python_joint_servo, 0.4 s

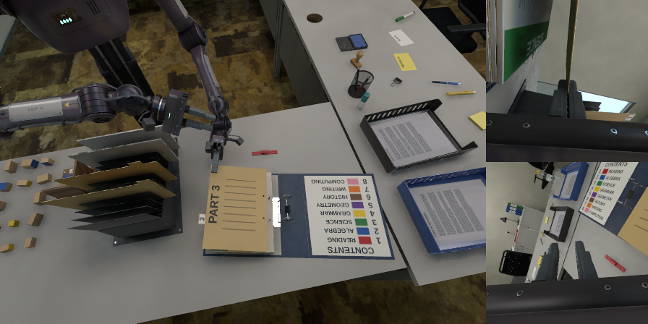R joints 61 22 -77 94 -17 -24 130, 582 165 1094, 56 74 -38, 20 -56 -80, 22. L joints 8 19 -24 60 -15 35 -68, 596 127 846, 81 -58 1, 9 14 99, 1. Torso joints 819. Base. Camera 982 62 1616, -41 20 -89, 52 85 -5
right.servo_j([1.069, 0.382, -1.348, 1.638, -0.295, -0.418, 2.268])
right.gripper.move(0.022)
left.servo_j([0.139, 0.326, -0.412, 1.042, -0.257, 0.606, -1.191])
left.gripper.move(0.001)
torso.move(0.819)
base.move(0.000, 0.000, 0.000)

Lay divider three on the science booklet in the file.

right.servo_j([1.152, 0.455, -1.375, 1.611, -0.439, -0.177, 2.158])
right.gripper.move(0.016)
left.servo_j([0.191, 0.329, -0.418, 0.951, -0.267, 0.661, -1.184])
left.gripper.move(0.000)
